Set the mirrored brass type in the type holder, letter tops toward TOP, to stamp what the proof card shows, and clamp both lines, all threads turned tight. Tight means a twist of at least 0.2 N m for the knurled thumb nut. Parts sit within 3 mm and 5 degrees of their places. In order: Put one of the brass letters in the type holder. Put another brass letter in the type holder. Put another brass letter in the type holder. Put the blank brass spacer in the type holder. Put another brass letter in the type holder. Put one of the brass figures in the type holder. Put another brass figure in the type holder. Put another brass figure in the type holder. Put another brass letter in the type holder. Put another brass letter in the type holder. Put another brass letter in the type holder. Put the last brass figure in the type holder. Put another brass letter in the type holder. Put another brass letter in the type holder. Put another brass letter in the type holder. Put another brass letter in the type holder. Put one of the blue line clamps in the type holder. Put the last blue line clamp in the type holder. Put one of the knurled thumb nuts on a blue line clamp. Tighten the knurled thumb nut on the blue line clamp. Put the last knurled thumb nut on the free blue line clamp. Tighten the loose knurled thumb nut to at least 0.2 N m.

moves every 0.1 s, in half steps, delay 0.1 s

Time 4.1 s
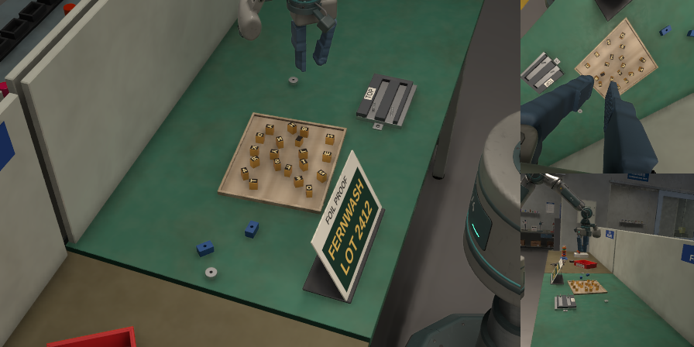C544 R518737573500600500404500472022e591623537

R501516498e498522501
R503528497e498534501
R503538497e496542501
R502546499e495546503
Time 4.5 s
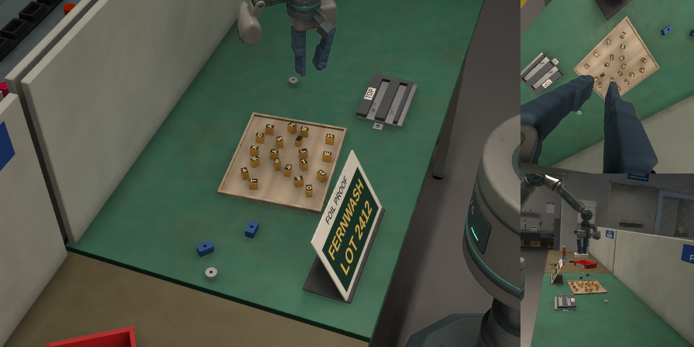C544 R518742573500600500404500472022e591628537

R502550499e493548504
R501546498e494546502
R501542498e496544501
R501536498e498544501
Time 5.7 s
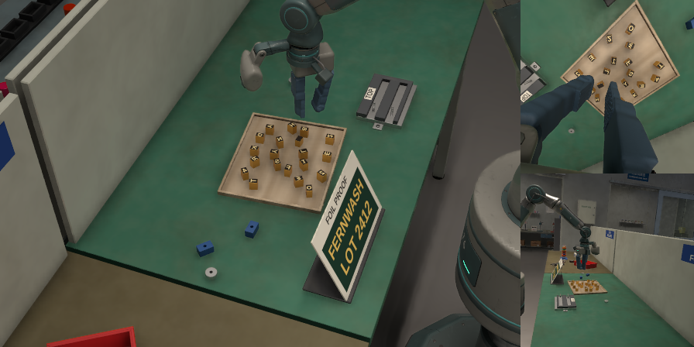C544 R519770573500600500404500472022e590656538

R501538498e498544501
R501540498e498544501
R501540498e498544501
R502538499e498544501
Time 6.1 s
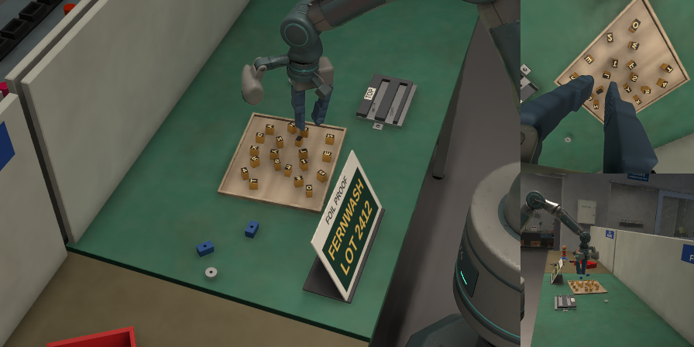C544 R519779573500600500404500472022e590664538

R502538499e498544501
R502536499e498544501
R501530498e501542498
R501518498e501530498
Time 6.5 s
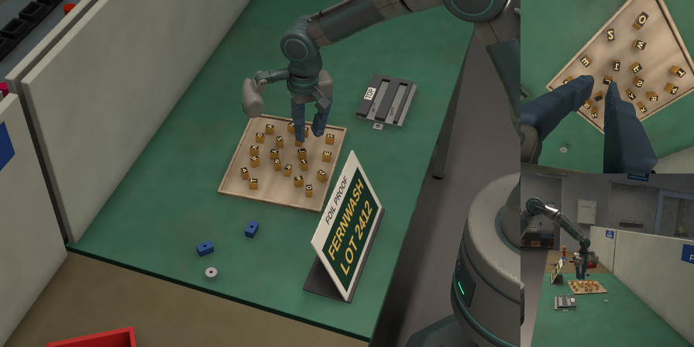C544 R518788573500600500404500472022e590673538

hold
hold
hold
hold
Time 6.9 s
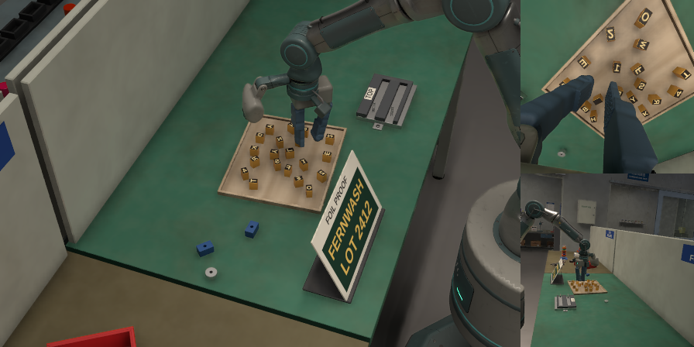C544 R518789573500600500404500472022e591675537

hold
R491496496498500507500
R478496496496502516500
R463502493493504529500
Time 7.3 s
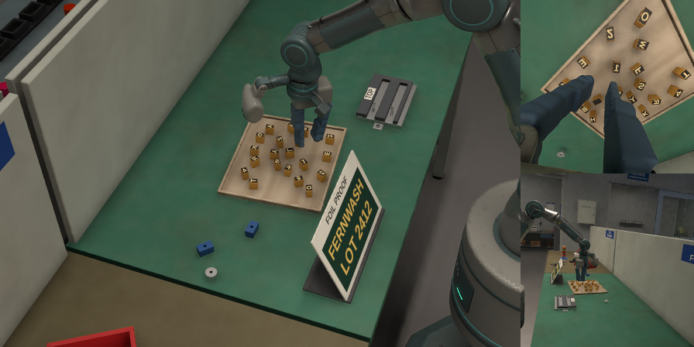C544 R516789572495600498404495473022e591674538

R458512491492506538500
R469518492490506534500
R486518495494506522500
R497510497497504513500
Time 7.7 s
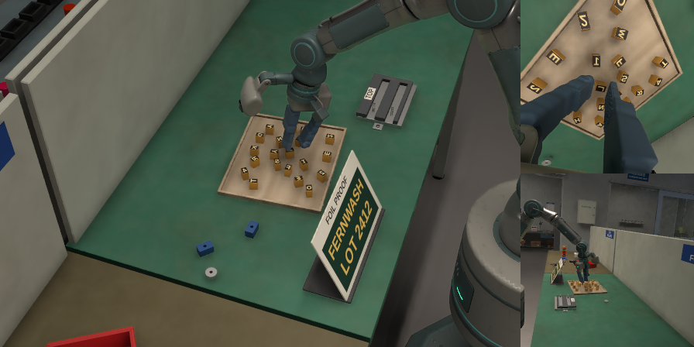C544 R510792571475597493406474477022e593674539

hold
hold
hold
R497508497
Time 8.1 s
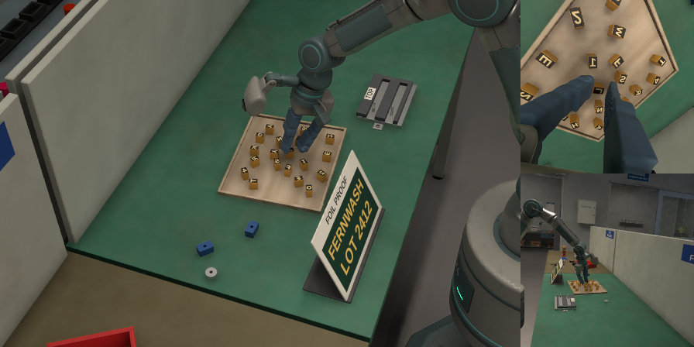C544 R510793571471596493407471478022e594674539

R495518495
R495522497
R499518498
R506512498
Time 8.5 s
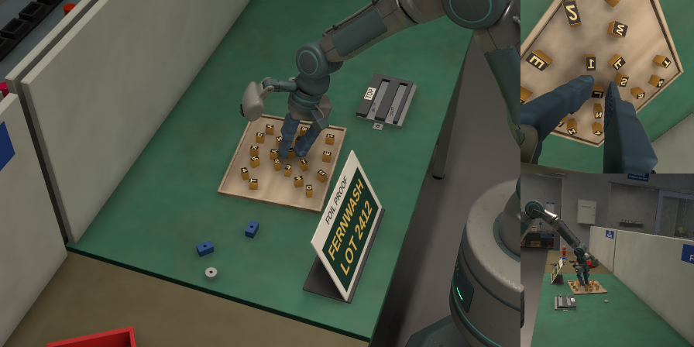C544 R508797571472596493407471478022e591675540

R506506498
R504502499
hold
hold
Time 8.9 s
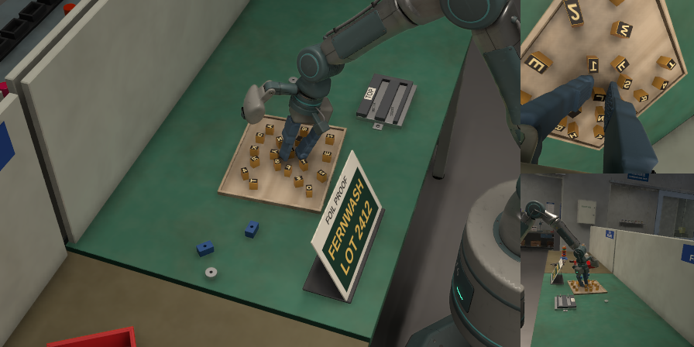C544 R509799571471596493407471478022e591675540

R502498499501500498491
hold
R501496498500500500500
hold
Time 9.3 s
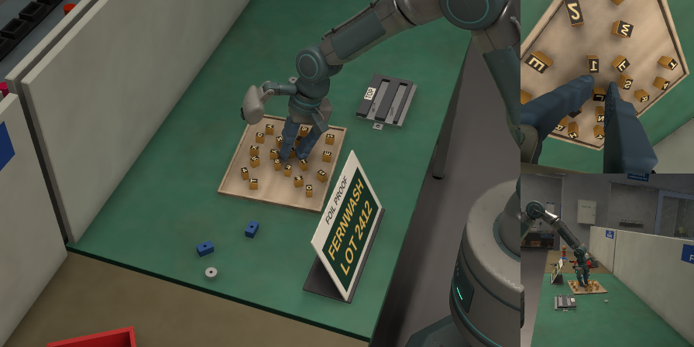C544 R509799571472596493407472478018e590676540

R504498499500500500492
R502498499
hold
hold
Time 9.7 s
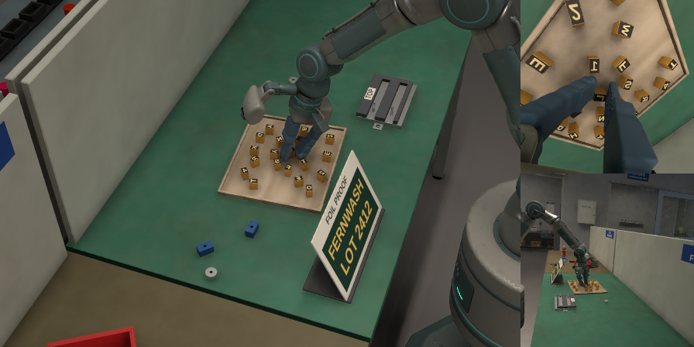C544 R509799571473596493407472478018e590676540

hold
R501486498501500502500
R504472499501498502500
R511454501500488500500
R521444509500472500500
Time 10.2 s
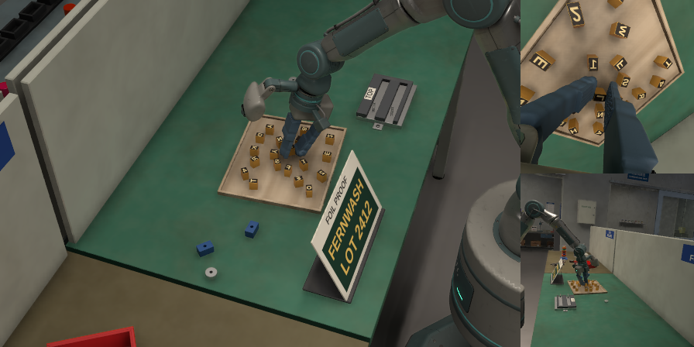C544 R510794571472596493408471475018e593674539

R547448529500450500500
R574458550498430501500
R597474569498416501500
R610488578500408500500
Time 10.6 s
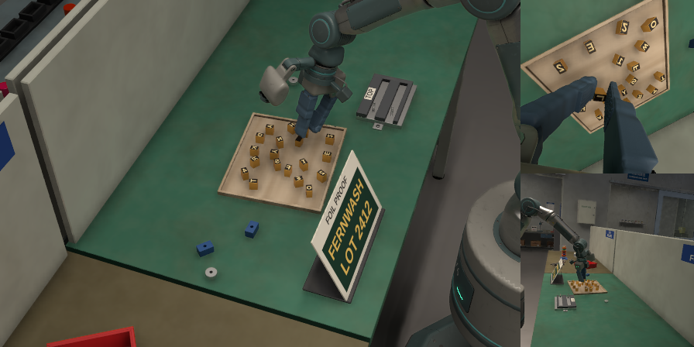C544 R523785581478596481429471436018e600672544

R616496583500404500500
R616500583499404498500
R617500587501404498500
R615500589501404498500
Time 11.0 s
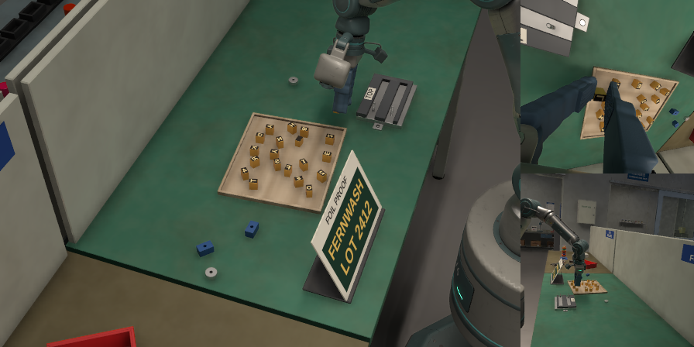C544 R547785598494596471485471405018e603675555

R614498591502402499500
R612500592502402499500
R612502592502404499500
R608502591503404497500
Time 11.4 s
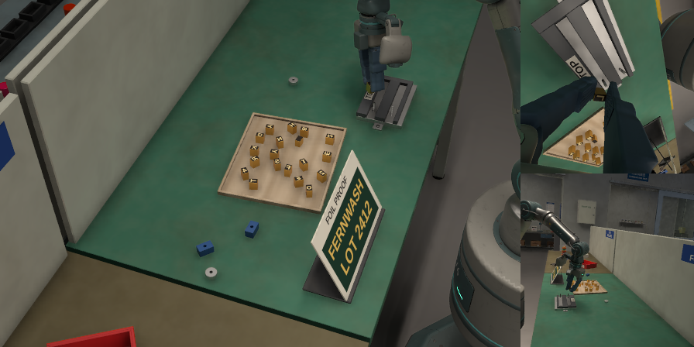C544 R570785617513596474550471418018e606679564

R592506581503410497500
R572510568504418499500
R548516547504438499500
R528516528502458499500
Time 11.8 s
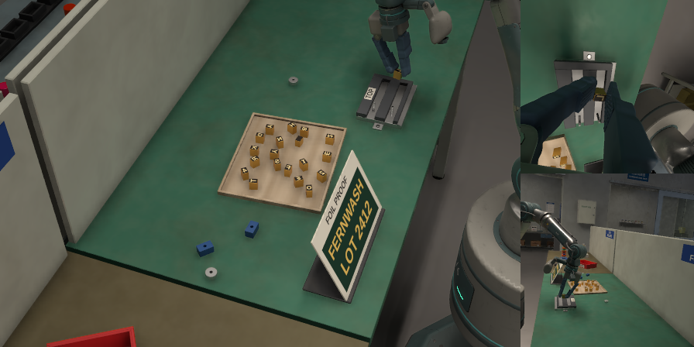C544 R585788632525596486586472457018e609680568

R513510511502480499500
hold
hold
R499498498500500500500
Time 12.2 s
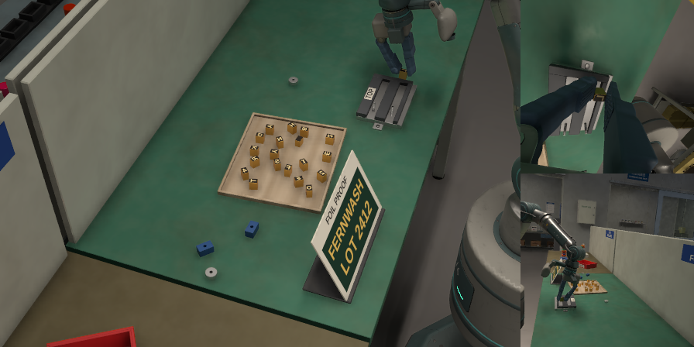C544 R586789634526596489589472465018e609680568

hold
R503502495
R507506494502498501500
R507510494
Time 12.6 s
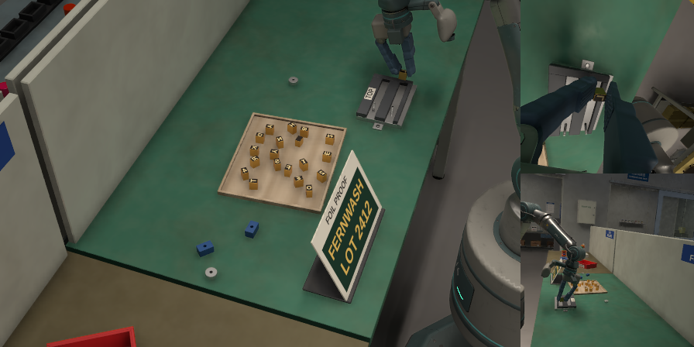C544 R587790633526596490590472465018e609680568

R505512497
R501516498
R502518499
R502516499
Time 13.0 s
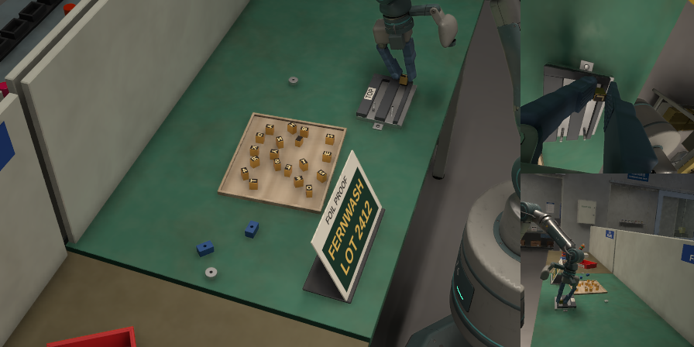C544 R587794633526596490590472466018e608681569

R502512499
R502508501
R503506503
R502504501
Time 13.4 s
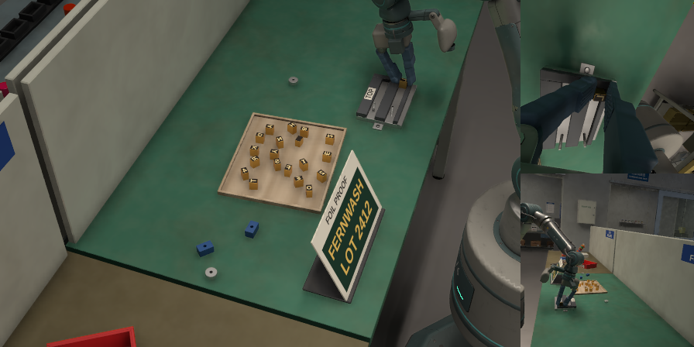C544 R587796634526596490590472466018e608682570

R502502499
R501502498
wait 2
R501502498500500500510
R501502498500500500504
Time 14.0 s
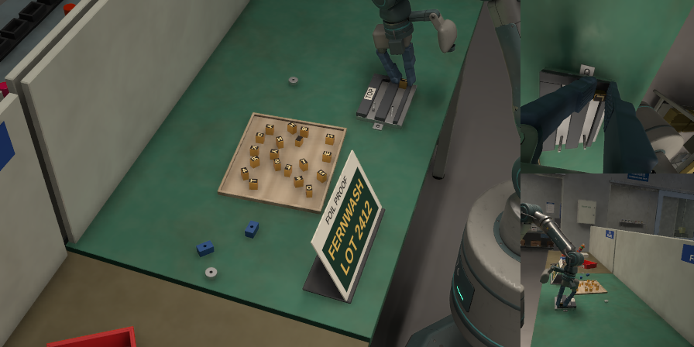C544 R587797634526596491590473466018e608682570

hold
hold
R501502498
R503498497
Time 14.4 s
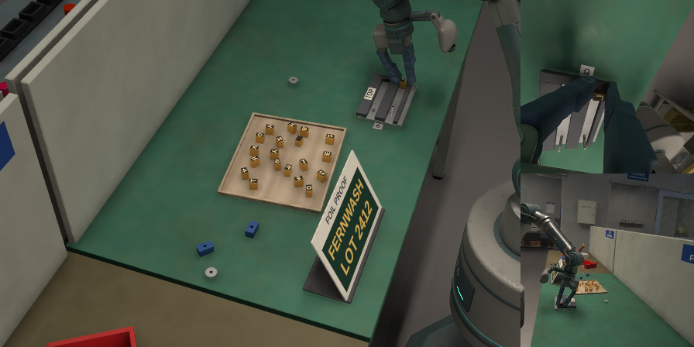C544 R587797634526596491590473466019e608682570

R503490497
R501482498
R498468494
R494454487500498500500
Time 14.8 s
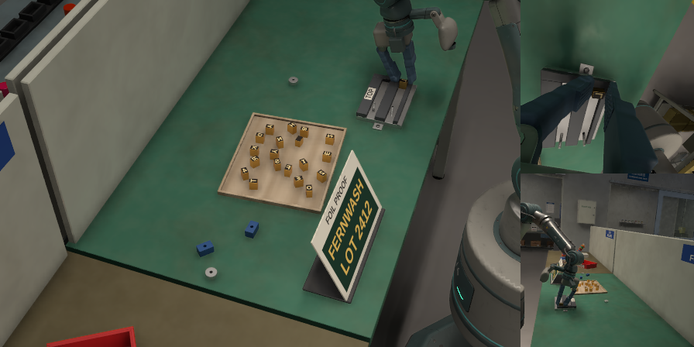C544 R587794633526596491590473466022e608681569

R481450470499496498500
R462460444499492498500
R443474420499490496500
R433486406499488496500
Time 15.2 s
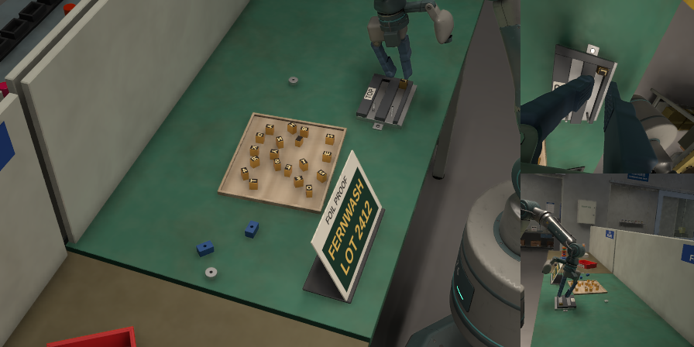C544 R580786623528596492591471470022e607676560

R430494401497488497495
R429496399498488499500
R429496399498488499500
R429498397498488499500
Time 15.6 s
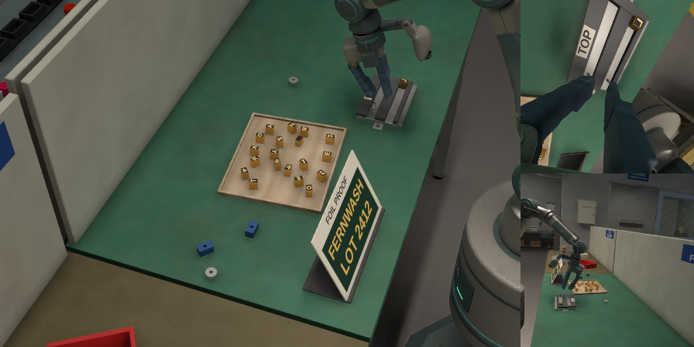C544 R563785600531595494593468480017e602674550

R429498397497488497500
R431498397497488497500
R429498397498488499500
R429498399498488499500
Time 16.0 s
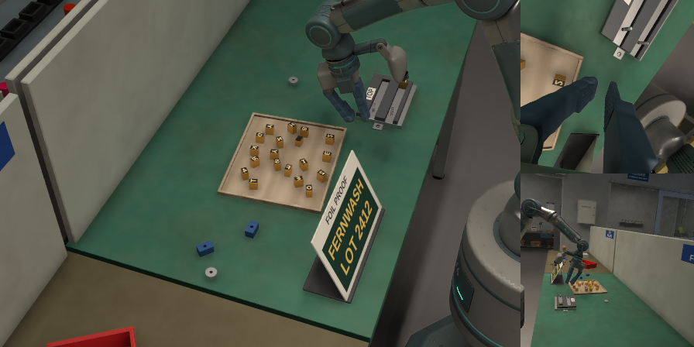C544 R550785582534594496593466487017e595673541

R429498397498488499500
R429500397498488499500
R429502397499488498500
R429506399499488496500
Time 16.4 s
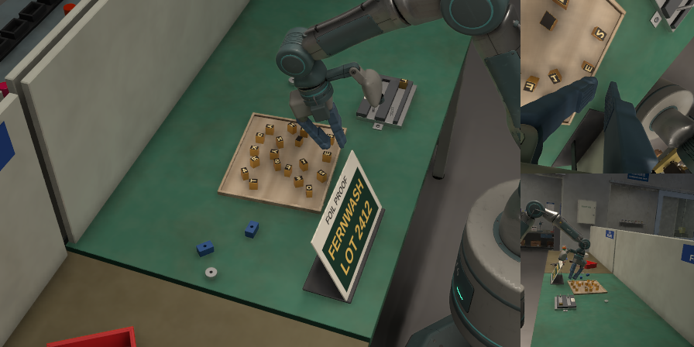C544 R535785561536593499593464496017e587676533

R436516408498488499500
R449528427498488499500
R468534451498492499500
R482532472498494499500
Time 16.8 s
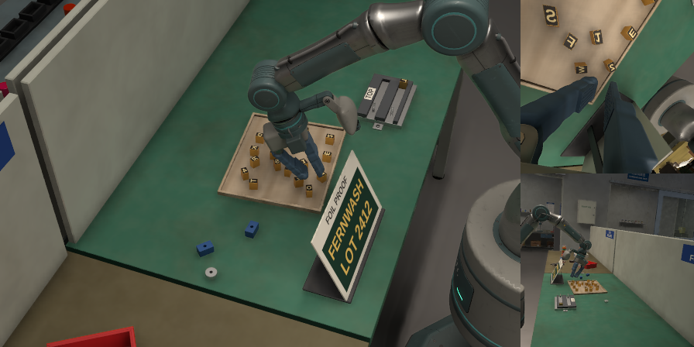C544 R523791544538592502592462504017e578681527

R492522488
hold
R502500499501500502500
hold
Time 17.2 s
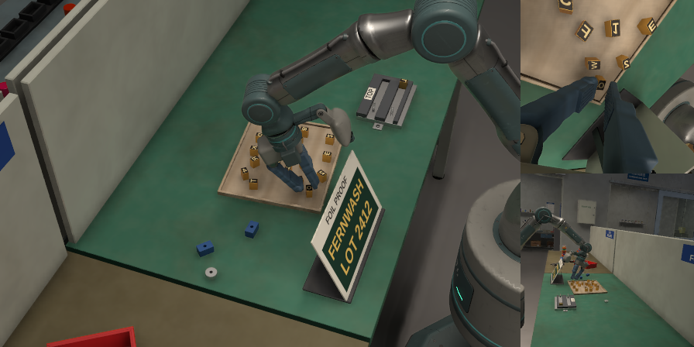C544 R523793544538592502592462505017e576682527

hold
R506506500
R511514501499500498500
R510518499
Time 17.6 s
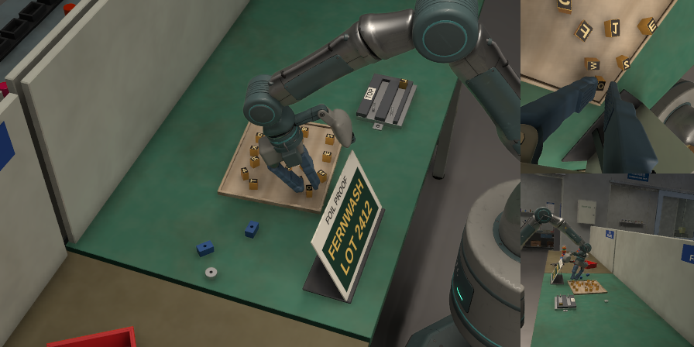C544 R524795544538592502592462505017e576682527

R504518499
R500514500
R498508501
hold
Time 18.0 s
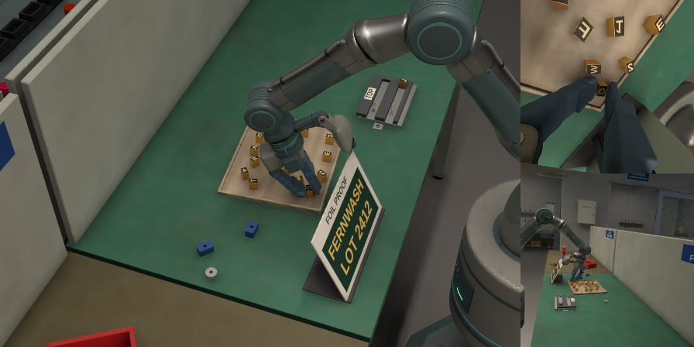C544 R524798544539592502592461505017e574684527

R499498498
R501498498500500500492
hold
R502498499
R502498499501500502495
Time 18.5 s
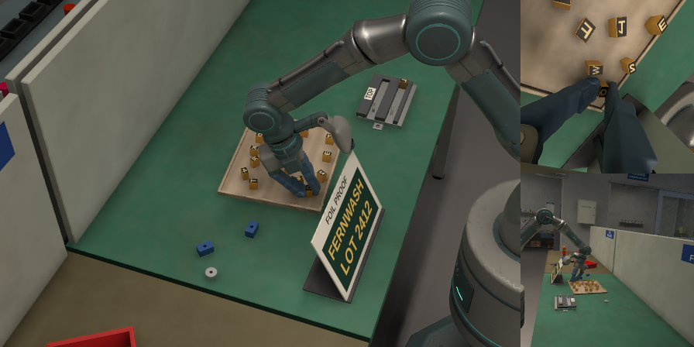C544 R523799544539592502592461505012e574684527

hold
R502496499500500500495
hold
hold
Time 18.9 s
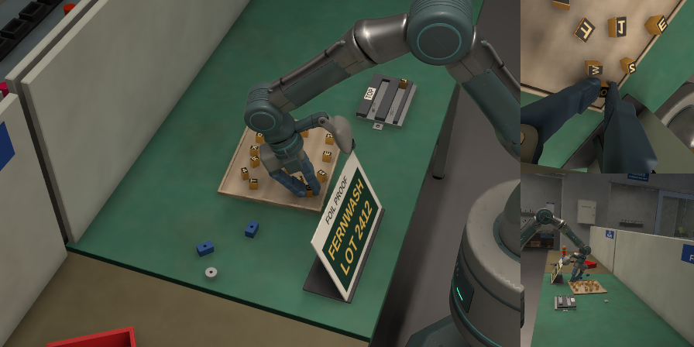C544 R523798544539592502592461505012e574684527

hold
R502488499
R502476499500502500500
R505458503500510500500
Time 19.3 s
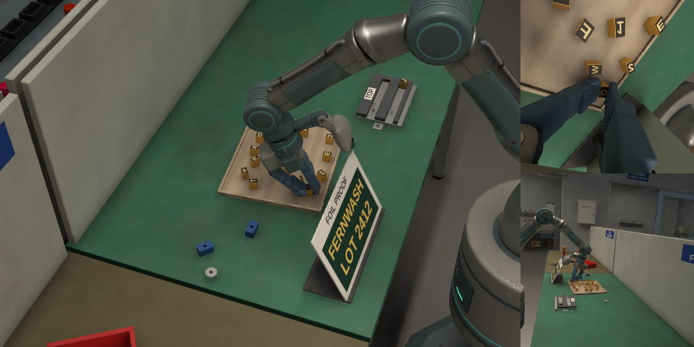C544 R523796544539592502592461504012e575683527

R511448511500520500500
R530448533500534500500
R549458557500546500500
R563474578500558500500
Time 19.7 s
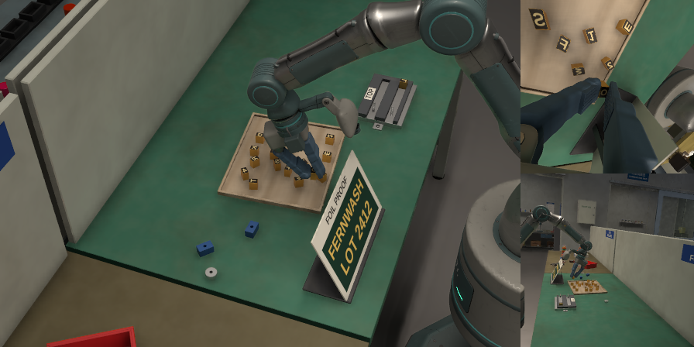C544 R530786553537592491590462479012e582678531

R569486587500564500500
R572494590499566498500
R571496593499566498500
R571498593502566499500
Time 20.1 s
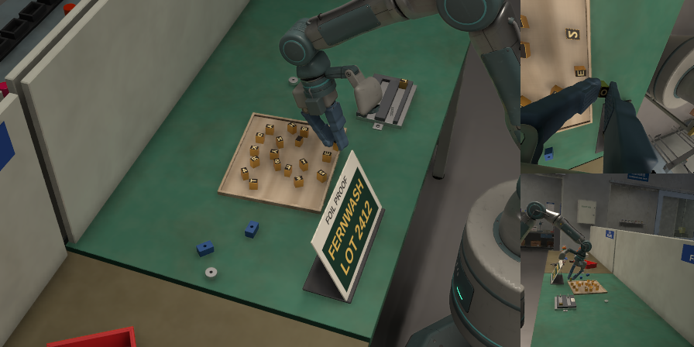C544 R543786569531592475573461444012e591676543

R571498593502564499500
R570496591502564499500
R569498593501566498500
R569498593501566498500
